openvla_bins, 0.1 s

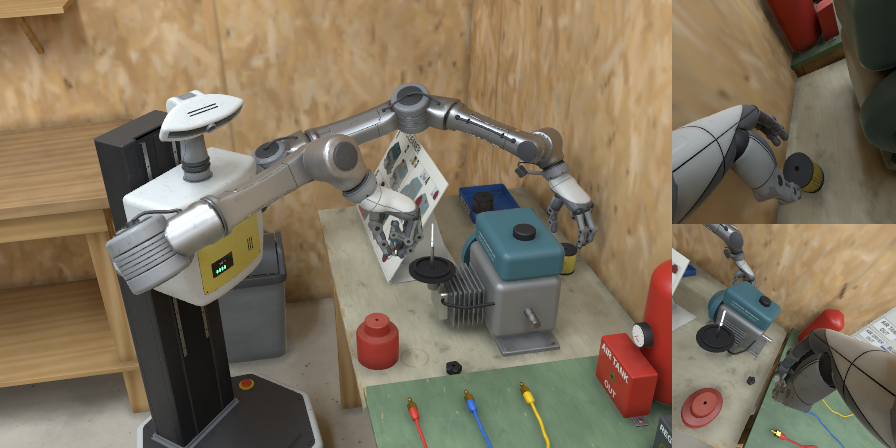R 111 46 1343, 5 87 50, 99 -10 8, 7, tips 16 36 134, 26 59 135, 6 60 135, -11 46 60. L 572 27 1773, 5 86 50, -61 -37 70, 69, tips 12 -8 134, 26 -94 136, 7 -93 135, -11 -43 71. Base. Camera 1045, -5 -86 -50

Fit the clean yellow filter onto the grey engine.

128 128 128 128 128 128 0 128 128 128 128 128 128 128 128 128 128 128 128 128 133 132 128 128 128 171 128 128 128 128 128 128 128 128 128 128 128 128 128 128 128
